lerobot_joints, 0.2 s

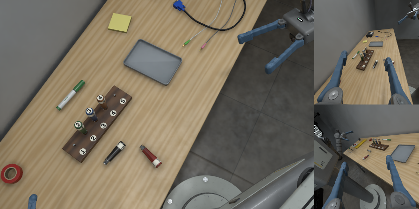R joints 14 35 23 118 -106 124 -66, 389 -246 248, 8 96 -26, 94 -16 -31, 124. L joints -25 26 75 140 -96 103 -84, 289 381 260, 75 -61 -25, -66 -67 -34, 124. Camera 153 200 958, 32 -17 -93, -52 -86 -2
{"right_j1.pos": 13.7, "right_j2.pos": 34.5, "right_j3.pos": 23.3, "right_j4.pos": 118.3, "right_j5.pos": -105.9, "right_j6.pos": 124.0, "right_j7.pos": -65.5, "right_grip.pos": 100, "left_j1.pos": -24.6, "left_j2.pos": 26.1, "left_j3.pos": 74.8, "left_j4.pos": 139.7, "left_j5.pos": -95.7, "left_j6.pos": 103.3, "left_j7.pos": -84.5, "left_grip.pos": 100}

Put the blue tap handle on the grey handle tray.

{"right_j1.pos": 16.3, "right_j2.pos": 34.0, "right_j3.pos": 18.9, "right_j4.pos": 117.9, "right_j5.pos": -107.1, "right_j6.pos": 122.7, "right_j7.pos": -65.2, "right_grip.pos": 68, "left_j1.pos": -24.6, "left_j2.pos": 26.1, "left_j3.pos": 74.8, "left_j4.pos": 139.7, "left_j5.pos": -95.8, "left_j6.pos": 103.3, "left_j7.pos": -84.5, "left_grip.pos": 100}
